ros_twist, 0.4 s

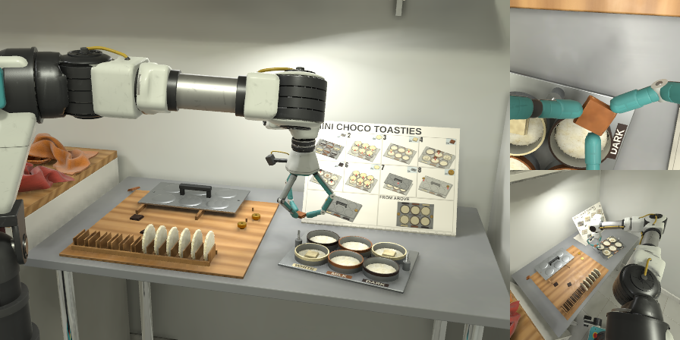R 238 -705 811, 0 0 -100, 58 -81 0, 30, tips 0 -19 165, 21 10 167, -20 9 167. Base. Camera -1042 -249 1421, 92 -24 -32, -25 -97 1

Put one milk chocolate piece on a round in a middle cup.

twist: {linear: {x: -0.228, y: -0.087, z: -0.001}, angular: {x: 0.00, y: 0.01, z: 0.37}}
gripper: {position: 0.015}
thumb: {thumb_x: 0.000, thumb_y: 0.000, thumb_z: 0.000}
index: {index_x: 0.000, index_y: 0.000, index_z: 0.000}
middle: {middle_x: 0.000, middle_y: 0.000, middle_z: 0.000}
cmd_vel: {linear: {x: 0.000, y: 0.000}, angular: {z: 0.000}}
